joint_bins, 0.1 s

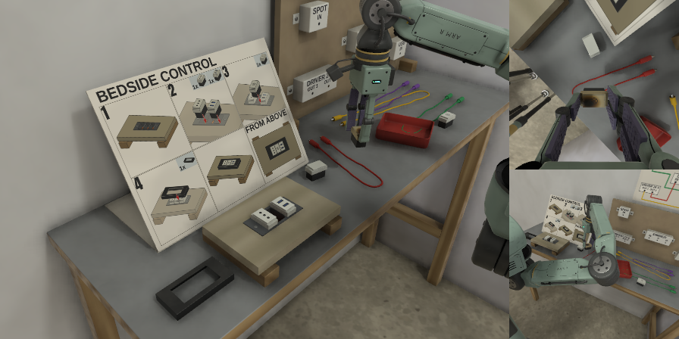R joints 68 107 -64 112 -63 106 -14, 618 -53 114, 0 1 -100, 91 -41 -1, 43. Torso joints 554. Base. Camera 37 556 546, 72 -43 -55, -51 -86 0

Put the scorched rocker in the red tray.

135 131 123 120 128 125 123 62 128 128 128 128
